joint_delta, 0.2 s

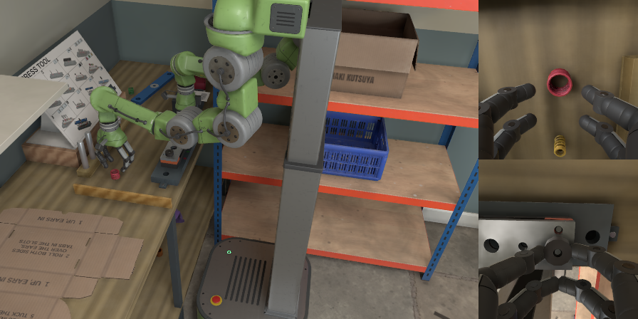R joints -9 -68 86 80 42 -122 139, 318 -159 84, 0 0 -100, 5 -100 0, 22, tips 17 -19 146, 18 19 147, -18 5 141, -18 -5 141. L joints -18 -6 60 42 139 119 -28, 507 62 47, -1 0 -100, 100 -10 -1, 47, tips 18 32 147, 18 -32 147, -18 -32 147, -18 32 146. Torso joints 751. Base. Camera -97 1131 985, 13 -78 -62, -98 -19 3

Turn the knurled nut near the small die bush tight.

R497503504492501498569484t501525488i500463481m500481489r500519489 L500503498498501499500501t500500500i500500500m500500500r500500500 B500500500
